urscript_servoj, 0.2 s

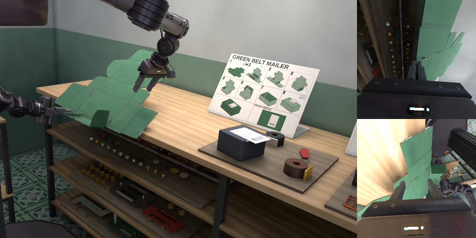R joints 50 60 -65 92 -71 10 30, 440 -225 950, -7 50 -86, -99 5 11, 60. L joints -20 23 -61 75 56 18 -55, 314 105 786, 95 -18 -24, 25 1 97, 3. Torso joints 852. Base. Camera -454 -1149 1282, 73 60 -33, 65 -75 8
servoj([0.8710, 1.0483, -1.1259, 1.6083, -1.2425, 0.1739, 0.5200]) # right
rq_move(116) # right
servoj([-0.3440, 0.3955, -1.0584, 1.3133, 0.9806, 0.3064, -0.9658]) # left
rq_move(248) # left
set_torso([0.852])
set_base([0.000, 0.000, 0.0000])

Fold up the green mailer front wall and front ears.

servoj([1.0852, 0.8627, -1.3153, 1.2754, -1.4191, 0.3831, 0.4556]) # right
servoj([-0.3262, 0.3880, -1.0532, 1.3020, 0.9611, 0.2808, -0.9715]) # left
rq_move(255) # left
set_base([0.000, 0.000, 0.0001])
